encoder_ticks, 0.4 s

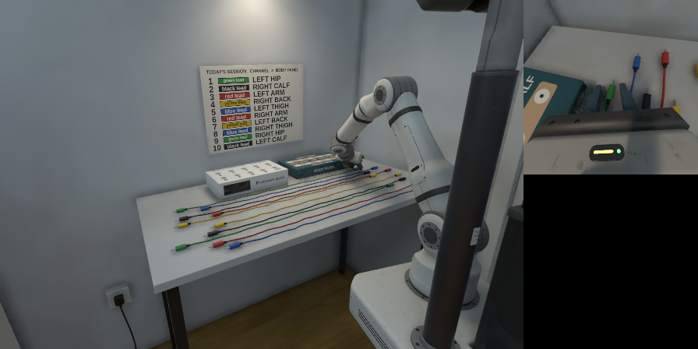R joints 1 34 96 -70 44 -71, 708 -154 19, 39 -66 -64, -86 -51 1, 32. Torso joints 271. Base. Camera -399 573 427, 92 -22 -32, -24 -97 -4
2055,2432,3143,1253,2553,1245,32,271,0,0,2048

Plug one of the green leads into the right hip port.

2055,2441,3144,1244,2550,1259,32,270,0,0,2048
